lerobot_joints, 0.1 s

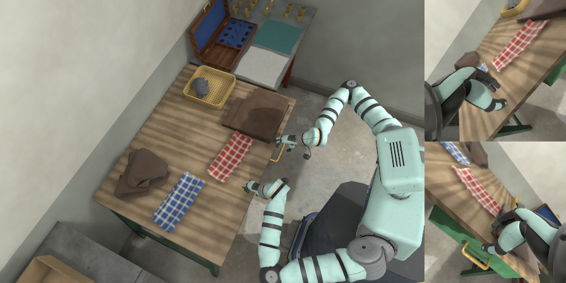R joints 72 65 -66 134 66 -101 120, 481 -159 882, 12 1 -99, 99 -2 12, 40, tips 13 14 105, 18 66 105, 3 66 106. L joints 71 53 -52 120 80 -106 101, 519 113 908, 0 0 -100, -99 13 0, 27, tips 13 -20 104, 18 -59 105, 4 -59 105. Torso joints 185. Base. Camera 410 578 2148, 26 -43 -86, -89 -45 -5
{"right_j1.pos": 71.9, "right_j2.pos": 65.3, "right_j3.pos": -66.3, "right_j4.pos": 134.0, "right_j5.pos": 66.2, "right_j6.pos": -101.5, "right_j7.pos": 120.3, "right_grip.pos": 49, "right_thumb_x.pos": 12.8, "right_thumb_y.pos": 13.5, "right_thumb_z.pos": 104.5, "right_index_x.pos": 17.7, "right_index_y.pos": 65.5, "right_index_z.pos": 105.3, "right_middle_x.pos": 3.1, "right_middle_y.pos": 65.7, "right_middle_z.pos": 105.6, "left_j1.pos": 70.8, "left_j2.pos": 52.7, "left_j3.pos": -52.0, "left_j4.pos": 119.6, "left_j5.pos": 79.7, "left_j6.pos": -106.0, "left_j7.pos": 100.8, "left_grip.pos": 33, "left_thumb_x.pos": 12.8, "left_thumb_y.pos": -19.9, "left_thumb_z.pos": 104.2, "left_index_x.pos": 17.9, "left_index_y.pos": -59.0, "left_index_z.pos": 105.0, "left_middle_x.pos": 3.7, "left_middle_y.pos": -59.4, "left_middle_z.pos": 105.1, "t1.pos": 185.5, "forward.pos": 0.0, "left.pos": 0.0, "turn_left.pos": 0.0}

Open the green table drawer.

{"right_j1.pos": 64.5, "right_j2.pos": 70.1, "right_j3.pos": -66.7, "right_j4.pos": 137.2, "right_j5.pos": 51.4, "right_j6.pos": -92.4, "right_j7.pos": 114.8, "right_grip.pos": 49, "right_thumb_x.pos": 13.0, "right_thumb_y.pos": 13.6, "right_thumb_z.pos": 104.5, "right_index_x.pos": 17.6, "right_index_y.pos": 65.7, "right_index_z.pos": 105.2, "right_middle_x.pos": 3.2, "right_middle_y.pos": 65.9, "right_middle_z.pos": 105.5, "left_j1.pos": 70.8, "left_j2.pos": 52.7, "left_j3.pos": -52.0, "left_j4.pos": 119.6, "left_j5.pos": 79.7, "left_j6.pos": -106.0, "left_j7.pos": 100.8, "left_grip.pos": 33, "left_thumb_x.pos": 12.8, "left_thumb_y.pos": -20.0, "left_thumb_z.pos": 104.2, "left_index_x.pos": 18.0, "left_index_y.pos": -58.9, "left_index_z.pos": 105.0, "left_middle_x.pos": 3.7, "left_middle_y.pos": -59.3, "left_middle_z.pos": 105.0, "t1.pos": 185.5, "forward.pos": -0.1, "left.pos": 0.0, "turn_left.pos": 0.0}
